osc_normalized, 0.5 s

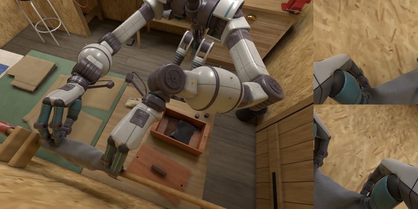R 1035 68 1273, 79 44 -42, 40 13 90, 0, tips 22 47 152, 30 67 154, 6 68 154. L 989 242 1278, 65 0 -76, -74 -24 -63, 1, tips 22 -50 152, 30 -70 154, 6 -73 154. Camera 974 356 1690, -40 -27 -88, -59 81 2

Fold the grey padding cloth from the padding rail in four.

[0.000, 0.000, 0.000, 0.000, 0.000, 0.000, 1.00, 0.000, 0.000, 0.000, 0.000, 0.000, 0.000, 0.000, 0.000, 0.000, 0.001, -0.002, 0.006, 0.000, 0.000, 0.000, 0.99, 0.000, 0.000, 0.000, 0.000, 0.000, 0.000, 0.000, 0.000, 0.000]
